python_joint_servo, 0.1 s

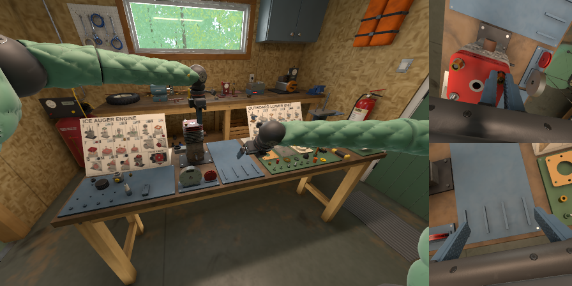R joints 114 73 -114 136 -119 70 -111, 648 -337 126, 57 -1 -82, -1 -100 0, 106. L joints 116 10 -109 79 -62 82 158, 826 -132 248, 0 0 -100, -100 -8 0, 12. Torso joints 524. Base. Camera 149 -28 518, 83 -22 -50, -26 -97 0
right.servo_j([1.995, 1.278, -1.992, 2.379, -2.078, 1.217, -1.931])
right.gripper.move(0.106)
left.servo_j([2.026, 0.174, -1.895, 1.378, -1.085, 1.435, 2.753])
left.gripper.move(0.012)
torso.move(0.524)
base.move(0.000, 0.000, 0.000)

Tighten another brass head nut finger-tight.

left.servo_j([2.026, 0.174, -1.895, 1.378, -1.085, 1.435, 2.751])
left.gripper.move(0.006)
